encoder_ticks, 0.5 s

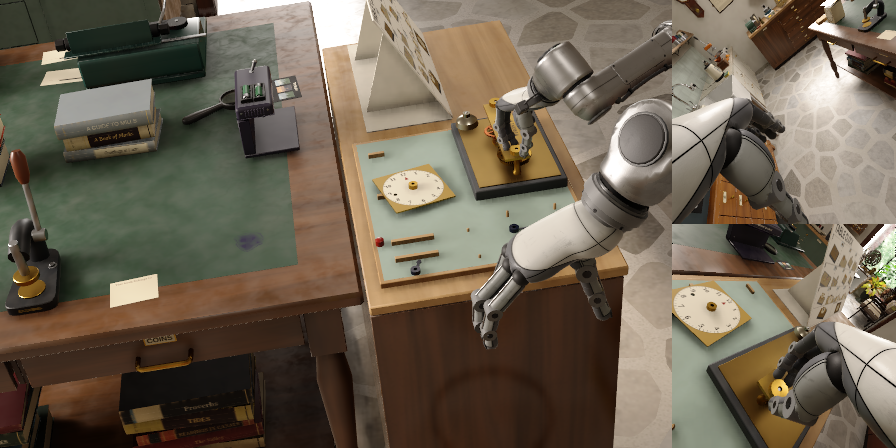R joints -2 69 -15 120 27 -91 98, 479 -576 99, 0 0 -100, 43 -90 0, 21, tips 15 31 134, 25 68 135, 7 67 135, -11 47 60. L joints 73 66 -42 121 70 -96 65, 634 237 434, 0 0 -100, -100 0 0, 104, tips 9 10 133, 25 -112 135, 6 -113 135, -11 -113 131. Torso joints 735. Base. Camera 830 1004 1172, 1 -80 -60, -99 9 -13
2024,2837,1879,3414,2352,1010,3160,21,15,31,134,25,68,135,7,67,135,-11,47,60,2883,2797,1571,3420,2842,958,2786,104,9,10,133,25,-112,135,6,-113,135,-11,-113,131,735,0,0,2048

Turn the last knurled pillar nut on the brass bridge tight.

1839,2991,1955,3389,2481,1521,2735,35,15,25,134,25,76,135,7,76,135,-11,44,69,2883,2797,1571,3418,2842,958,2785,104,9,10,133,25,-112,135,6,-113,135,-11,-113,131,734,0,0,2048
